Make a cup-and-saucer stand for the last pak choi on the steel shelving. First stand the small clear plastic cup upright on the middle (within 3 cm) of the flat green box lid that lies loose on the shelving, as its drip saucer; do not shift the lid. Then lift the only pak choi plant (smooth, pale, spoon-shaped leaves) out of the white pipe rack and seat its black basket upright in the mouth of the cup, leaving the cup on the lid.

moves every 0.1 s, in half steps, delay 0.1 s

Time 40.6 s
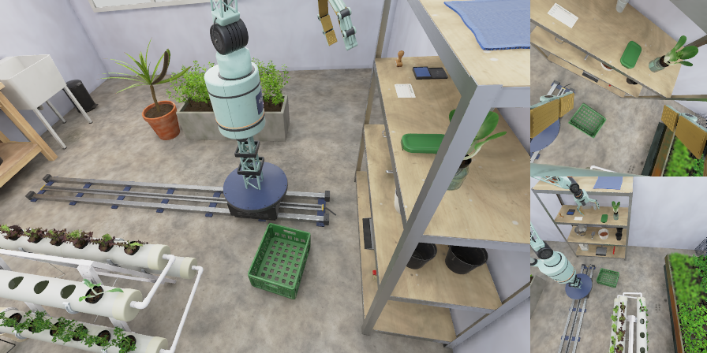C545 R551593482532592478512473405176e460453579

hold
B496500500
B486500500
B472500500
B459500500
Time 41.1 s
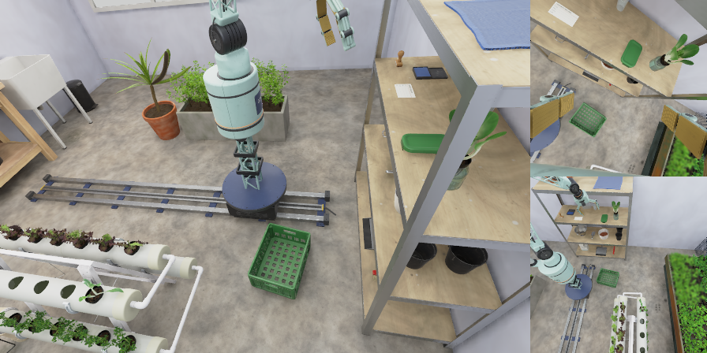C545 R548593482531592478513473405176e459453579

B448500500
B441500500
B439499500
B441499500
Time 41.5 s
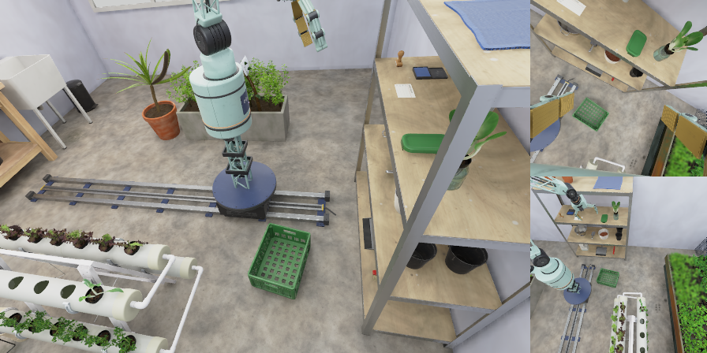C545 R526593486532592478513473405176e439453582

B446500500
B454500500
B466500500
B480500500
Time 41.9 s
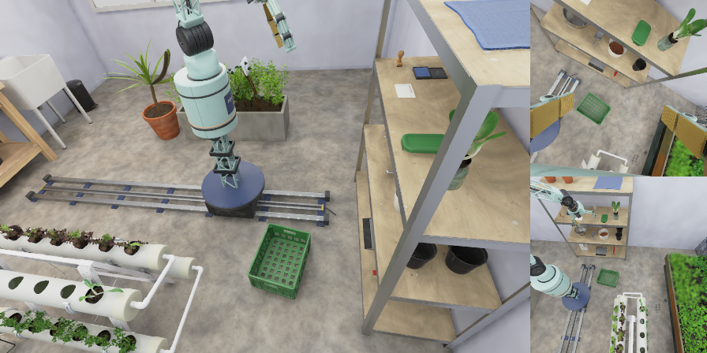C545 R505592490532592478512473405176e417453586

hold
hold
hold
hold
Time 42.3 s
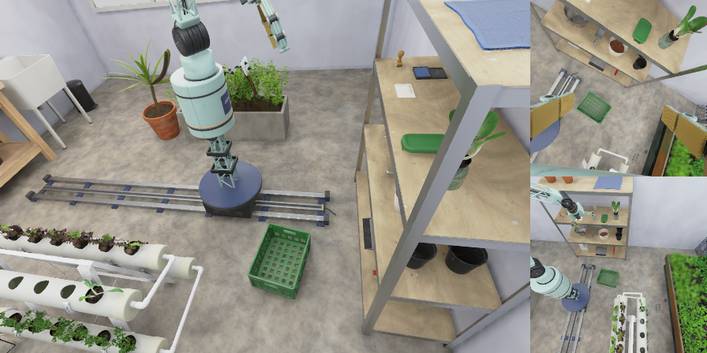C545 R502593490532592478512473405176e411453587

hold
hold
hold
R519514506502502498497
R544532516503502494492
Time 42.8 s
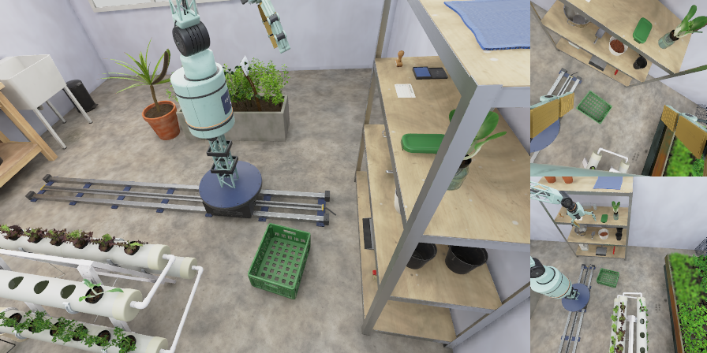C545 R502593490532592478512473405176e412453587

R570550524505504491500
R583560531505506489489
R589566534507508487500
R593568534507508487495
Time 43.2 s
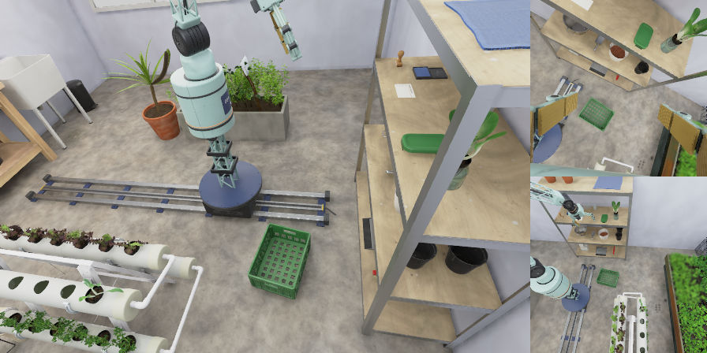C545 R514602495535591480508475403162e420455582

R595564531505506488500
R597562533505506488494
R599562533503508488500
R599560529501508488495
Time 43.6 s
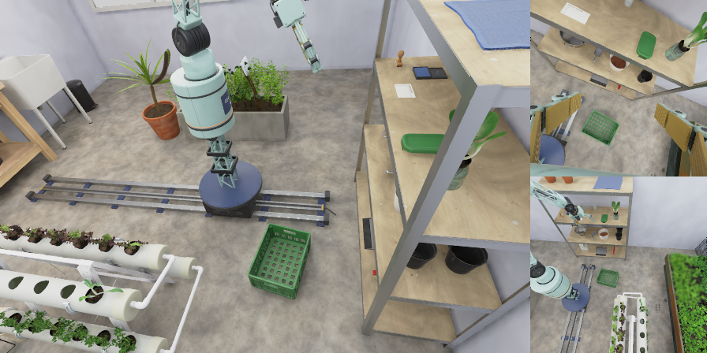C545 R534615501540590481501479402151e434460575

R603556527501508488500
R605552525501510488495
R606550522499510488500
R610546522497510488494
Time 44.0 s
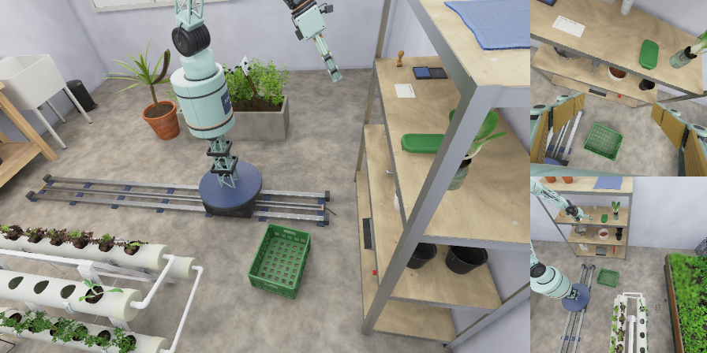C545 R554628507544587479493480402140e452467570

R612542520495512488500
R616536517495512488495
R622530517495514488500
R624528513495514488495
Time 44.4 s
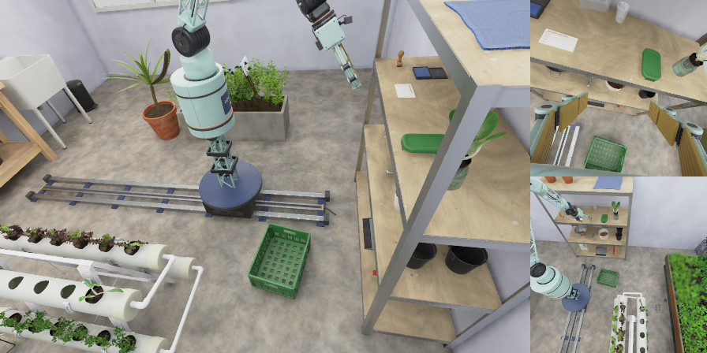C545 R575639510548583473483478404129e470476568

R623524511493514487500
R623524507491514485495
R625522505491516485500
R625520503490518483494
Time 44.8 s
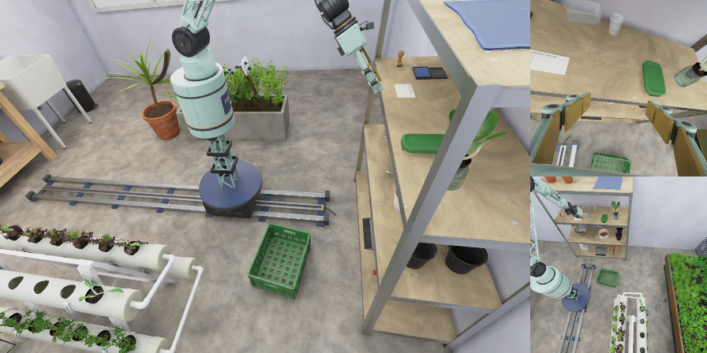C545 R598647512550579465472476407119e488487570

R623520501490518483500
R622518497490518481495
R624516495490518481500
R622514493488520479500
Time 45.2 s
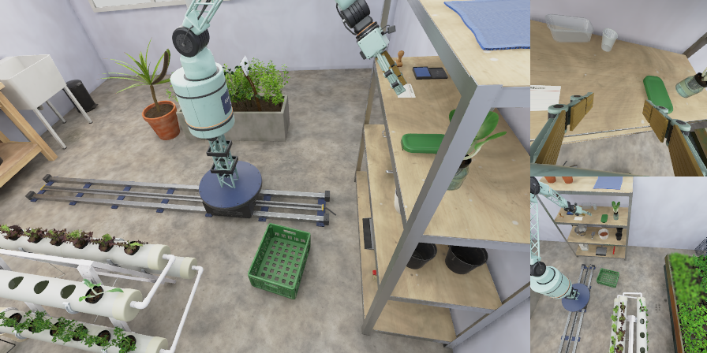C545 R623652513552572454457475413107e506501575

R622510491488522477500
R621508489490522475500
R621506485492522475500
R621504483491522473497
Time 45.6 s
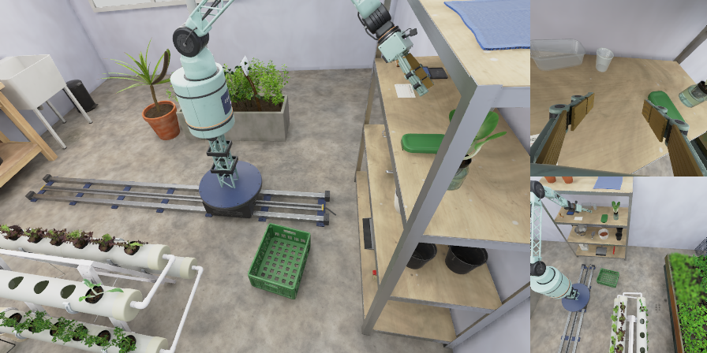C545 R647655511552563442442477422107e522518579

R623502483491524471500
R621498481491524469500
R617496479491524467500
R608496478491522467500
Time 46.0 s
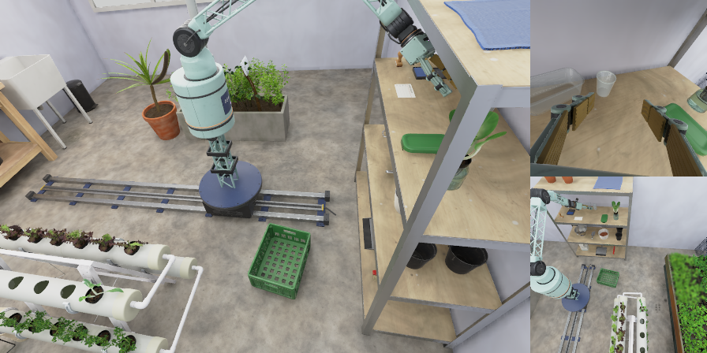C545 R671656508550553432425486435104e536540583

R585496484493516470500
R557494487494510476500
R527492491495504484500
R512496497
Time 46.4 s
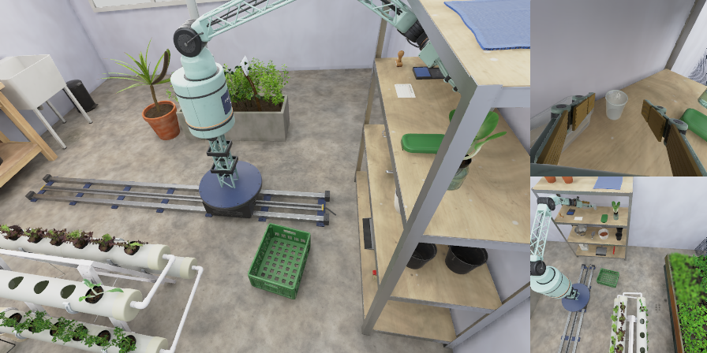C545 R689656505547544424416498447104e546563586

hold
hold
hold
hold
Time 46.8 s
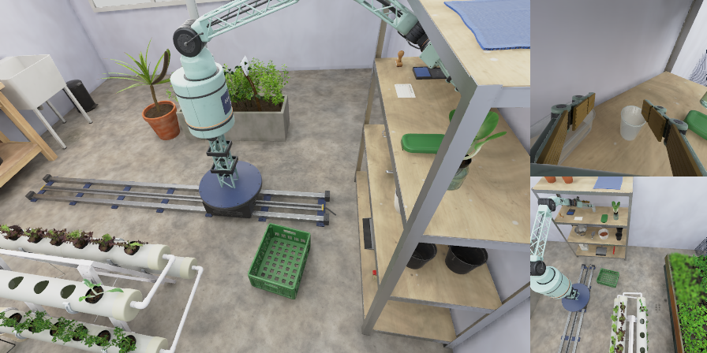C545 R690655504549541423415500447104e546564586

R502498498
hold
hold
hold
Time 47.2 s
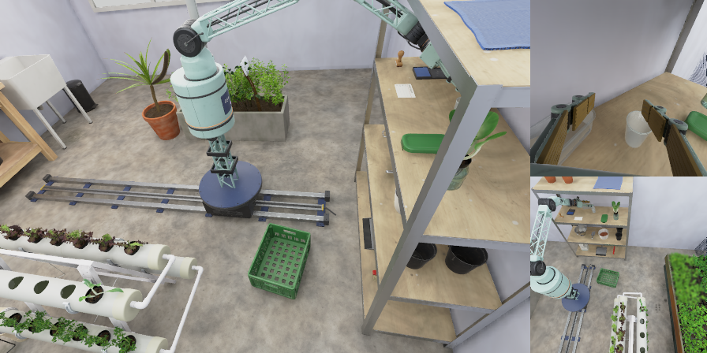C545 R690655504549541423416500446104e547564586

R476500498502498502497
R449500495504496504491
R431500488506494503500
R436512484509494505485
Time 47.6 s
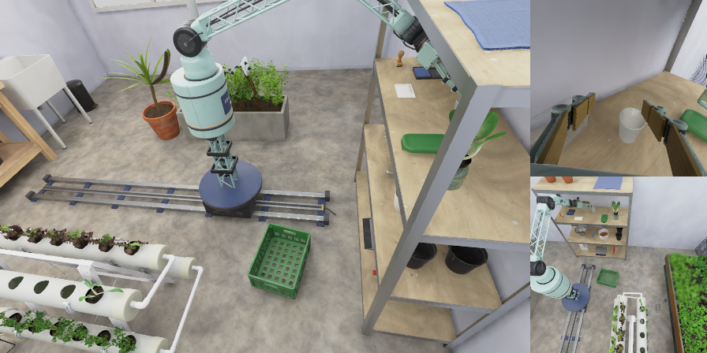C545 R684655504550542424417500445099e544558585

R462534475
R491546471505500506495
R511552471
R514542477
